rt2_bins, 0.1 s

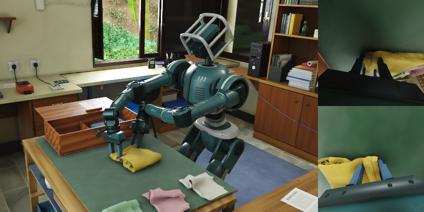R 587 -6 30, -3 18 -98, 27 -94 -18, 42. L 459 -49 33, 49 28 -83, -17 96 23, 39. Base. Camera 1239 1235 764, -55 -77 -32, -82 58 3

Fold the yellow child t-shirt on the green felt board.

0 128 129 128 130 128 130 170 128 129 128 130 127 131 173 128 128 128
